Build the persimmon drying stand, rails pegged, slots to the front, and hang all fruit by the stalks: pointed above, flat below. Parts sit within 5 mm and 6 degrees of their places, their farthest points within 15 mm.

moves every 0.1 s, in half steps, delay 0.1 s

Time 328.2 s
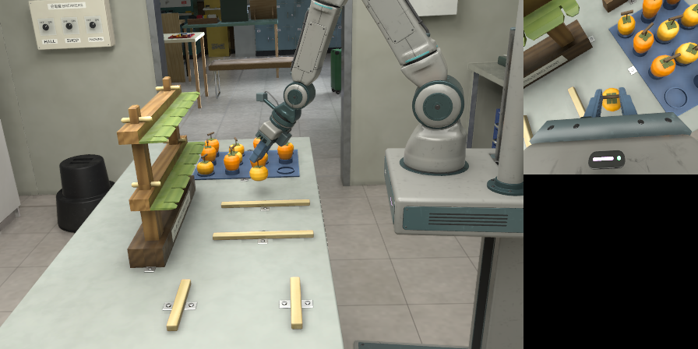C521 R487623592447582519545508589030e554495570

R449486392491482495500
R452484392491482495500
R452486392491482495500
R454486393491482495500
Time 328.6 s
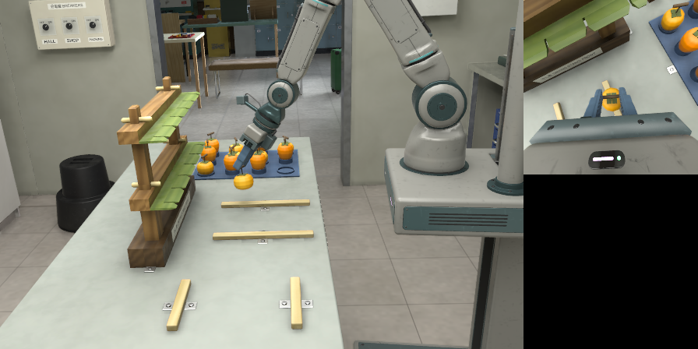C521 R477621570448585507534512593030e552495562

R456486393493484496500
R458484392496484499500
R459482390499484502500
R460482391502486504500
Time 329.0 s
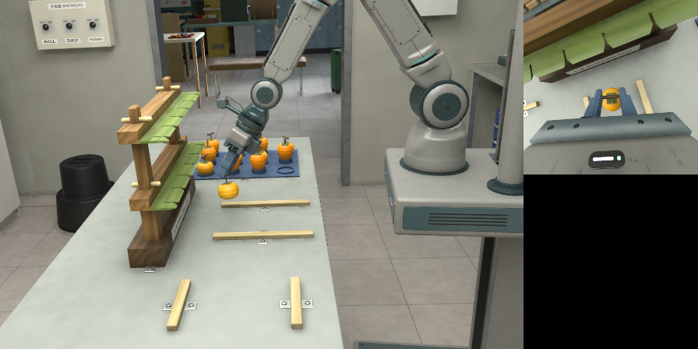C521 R468618548449586498523516596030e550496553

R462482393506488505500
R463480391509488508500
R465480390512488510500
R465480392513490513500
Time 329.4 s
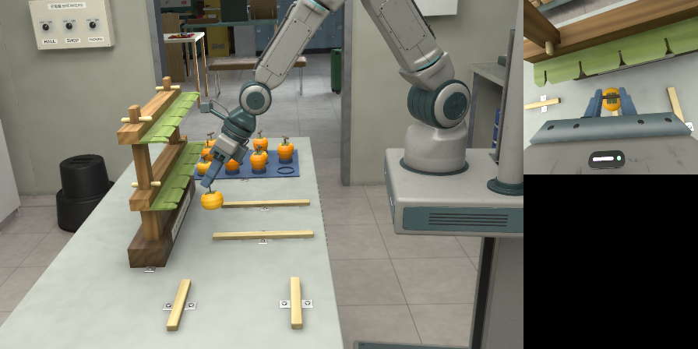C521 R460614526446584497514512598030e549498536

R466480394513490513500
R467480399514490512500
R471482410512492510500
R480486434509494508500
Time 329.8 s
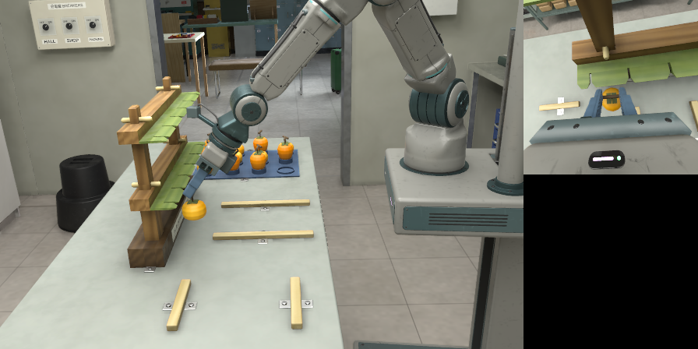C521 R453610505440580501506503600030e554504513

R489492460
R494496485502498504500
hold
hold
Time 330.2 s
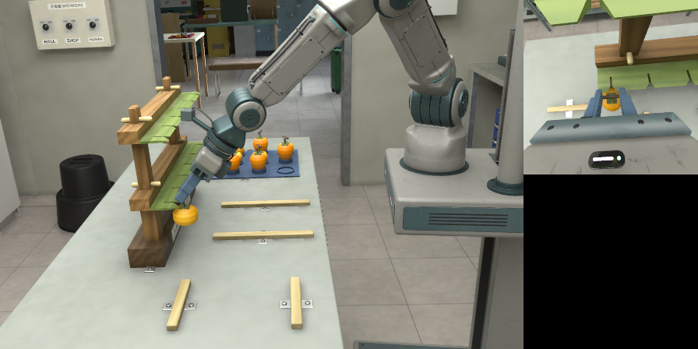C521 R451609498437578502504500600030e556508504

hold
hold
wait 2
R499500504
hold
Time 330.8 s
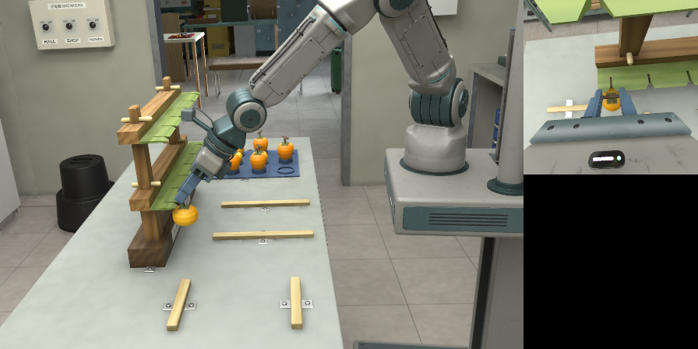C521 R451609498437577502504500600030e556508504

hold
hold
R486500501
R472502503
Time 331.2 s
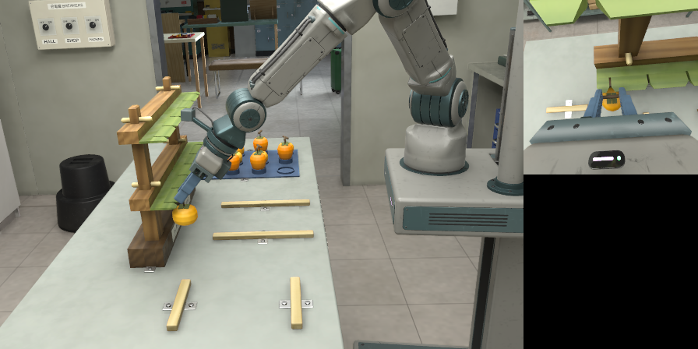C521 R450609498437577502504500600030e556508504

R463502503
R467502501
R473502501
R482502500
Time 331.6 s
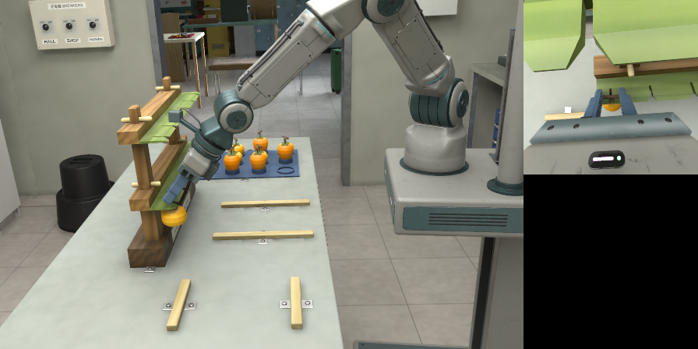C521 R444610499437577502504500600030e551511505

R490502499
R497500500500500500509
hold
hold
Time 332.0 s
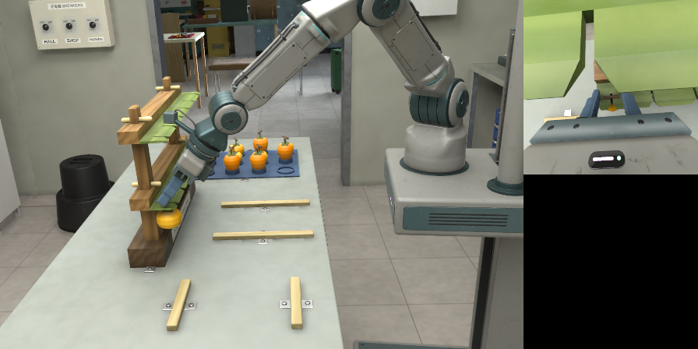C521 R442610499437577502504500600039e549512505

hold
R516492506500500497500
R531486516499500494500
R544488547494502485500
R548500579491502477500
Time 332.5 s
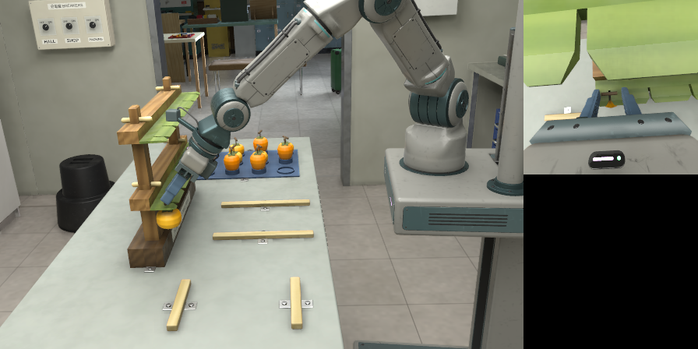C521 R444609500438579502504500600039e551510507

R550506602489502470500
R555508606489502467500
R555508603489502467500
R553508605489502470500e495480584
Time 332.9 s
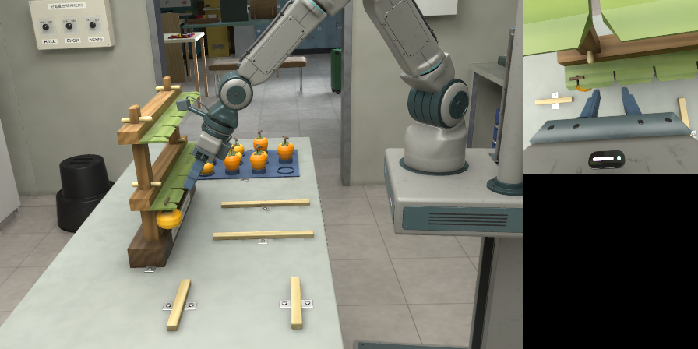C521 R455609518454589497506506600039e549501527

R552508606490502471500e498486574
R552506606492500472500e499488567
R552504606494498476500
R549504606494498482500
